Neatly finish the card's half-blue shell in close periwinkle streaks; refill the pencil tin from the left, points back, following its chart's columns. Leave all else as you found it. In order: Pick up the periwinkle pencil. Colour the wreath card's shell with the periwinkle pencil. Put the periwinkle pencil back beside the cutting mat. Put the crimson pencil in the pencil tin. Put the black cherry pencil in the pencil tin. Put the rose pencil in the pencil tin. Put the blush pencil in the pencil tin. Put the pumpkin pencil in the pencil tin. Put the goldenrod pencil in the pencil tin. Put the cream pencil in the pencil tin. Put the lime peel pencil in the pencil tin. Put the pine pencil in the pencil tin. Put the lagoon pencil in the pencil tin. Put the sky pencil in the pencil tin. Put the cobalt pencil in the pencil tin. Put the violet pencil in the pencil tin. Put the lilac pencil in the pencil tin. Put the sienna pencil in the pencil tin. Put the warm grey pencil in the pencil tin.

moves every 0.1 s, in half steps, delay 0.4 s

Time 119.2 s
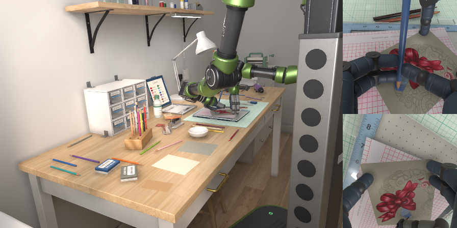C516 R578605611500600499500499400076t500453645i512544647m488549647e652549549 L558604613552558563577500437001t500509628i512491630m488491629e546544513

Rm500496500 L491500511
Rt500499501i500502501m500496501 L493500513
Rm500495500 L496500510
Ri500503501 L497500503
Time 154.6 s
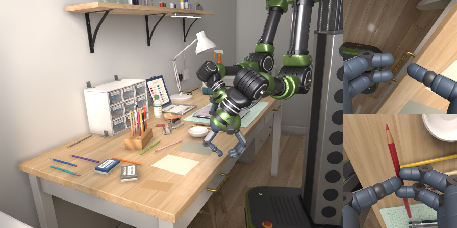C516 R547597546501600493426505567000t500494629i512508632m488501627e610544603 L536594442500600500401500510016t500518629i512484630m488484630e612549503

R423500648487578495500
R424510649487578495500
R423516648489578494500i500483488
R420522648490576496500
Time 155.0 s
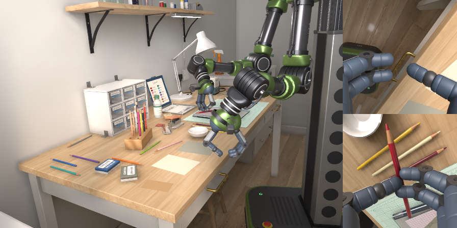C516 R532592569498599485459513590000t500494629i512508632m488501627e610545612 L536594442500600500401500510016t500518629i512484630m488484630e612549503

R417526648493572496500
R413530646494566494500
R410532643496558496500
R410532635497546497500
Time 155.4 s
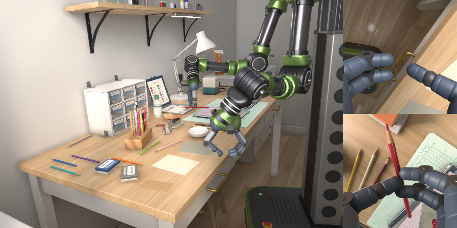C516 R519594593494598479502521598000t500494630i512508632m488501627e608545619 L536594442500600500401500510016t500518629i512484630m488484630e612549503

R415532622499534499500
R427528597500522500500
R444526572
R465522544
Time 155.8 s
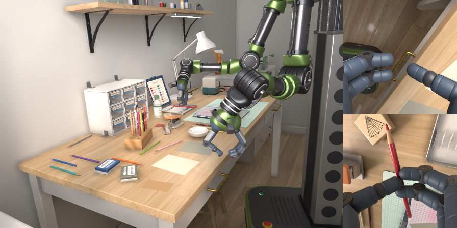C516 R504599617490597478538524589000t500494630i512508632m488501627e599540627 L536594442500600500401500510016t500518629i512484630m488484630e612549503

R480518525
hold
hold
hold
